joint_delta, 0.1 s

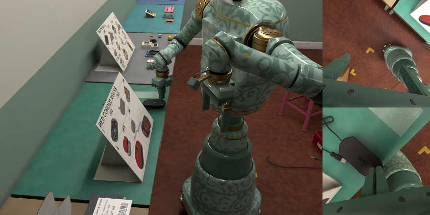R joints 13 45 -43 128 80 -123 -23, 285 -227 67, 2 -3 -100, -86 -52 0, 4. L joints 93 88 -69 116 151 -137 82, 339 441 377, 0 0 -100, 0 -100 0, 110. Torso joints 403. Base. Camera 724 1137 903, -26 -81 -53, -95 31 -1

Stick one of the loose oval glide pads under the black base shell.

R479483513504451487687496 B500500500
